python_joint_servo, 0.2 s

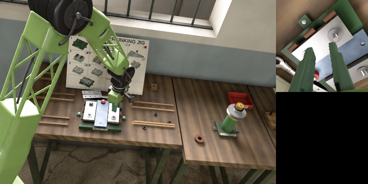R joints -2 24 124 0 32 74, 668 25 74, 0 0 -100, -95 -32 0, 24. Torso joints 539. Base. Camera 17 -529 1003, 60 42 -68, 67 -73 15
arm.servo_j([-0.041, 0.420, 2.160, 0.002, 0.559, 1.288])
arm.gripper.move(0.024)
torso.move(0.539)
base.move(0.000, 0.000, 0.000)

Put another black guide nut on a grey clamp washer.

arm.servo_j([0.005, 0.430, 2.137, 0.003, 0.572, 0.928])
